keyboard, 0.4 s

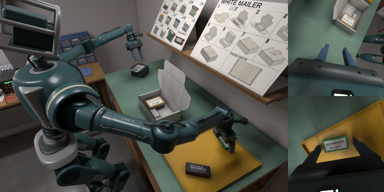R 347 680 487, 28 96 5, 18 0 -98, 103. L -69 464 1043, 28 84 -45, -76 -9 -64, 45. Base. Camera 703, -5 61 79, 100 8 0

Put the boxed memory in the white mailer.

R> f1 e1 x34
